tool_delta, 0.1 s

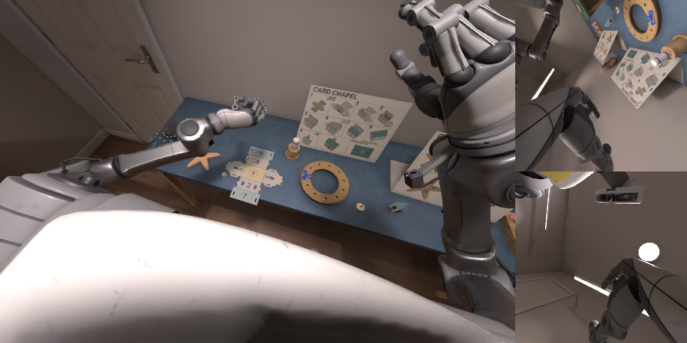R 179 108 247, -46 -13 88, -50 -79 -37, 42, tips 12 10 130, 17 91 132, 7 47 80, -11 43 71. L -14 391 485, 33 -1 94, -94 2 33, 34, tips 14 -16 125, 16 -85 125, 6 -47 80, -11 -44 71. Base. Head 18 61. Camera 763, 0 88 48, 100 0 0

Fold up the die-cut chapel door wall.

R515452527513511537501t500500500i500500500m500500500r500500500 L539508488491522479501t500500500i500500500m500500500r500500500 B500500500 E499500
